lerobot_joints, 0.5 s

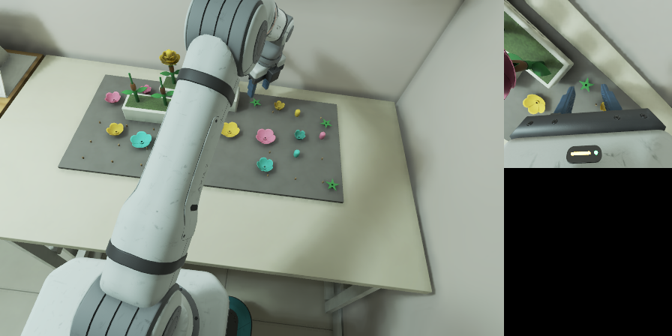R joints 14 53 73 9 51 -66, 728 -138 72, 10 10 -99, 72 -69 0, 49. Torso joints 495. Base. Camera 13 -130 738, 54 -2 -84, 9 -99 8
{"j1.pos": 13.9, "j2.pos": 52.8, "j3.pos": 72.6, "j4.pos": 9.0, "j5.pos": 50.8, "j6.pos": -65.5, "grip.pos": 45, "t1.pos": 495.3, "forward.pos": 0.0, "left.pos": 0.0, "turn_left.pos": 0.0}

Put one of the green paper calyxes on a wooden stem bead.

{"j1.pos": 13.9, "j2.pos": 53.9, "j3.pos": 73.1, "j4.pos": 9.2, "j5.pos": 49.3, "j6.pos": -65.4, "grip.pos": 45, "t1.pos": 495.3, "forward.pos": 0.1, "left.pos": 0.0, "turn_left.pos": 0.0}
